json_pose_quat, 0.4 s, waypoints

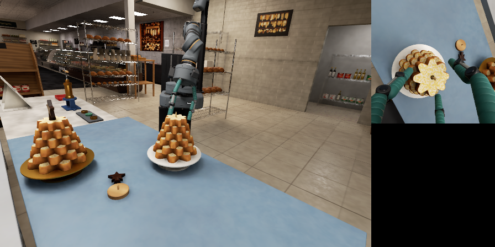R 634 44 1021, 37 -17 -91, 84 -36 41, 93. Camera 1381 80 1249, -94 0 -33, -2 100 6
{"arm": {"position": [0.634, 0.044, 1.021], "rotation": [0.179, 0.818, 0.535, 0.112], "gripper": 0.093}}

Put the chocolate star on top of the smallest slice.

{"arm": {"position": [0.632, 0.037, 1.070], "rotation": [0.185, 0.816, 0.536, 0.116]}}
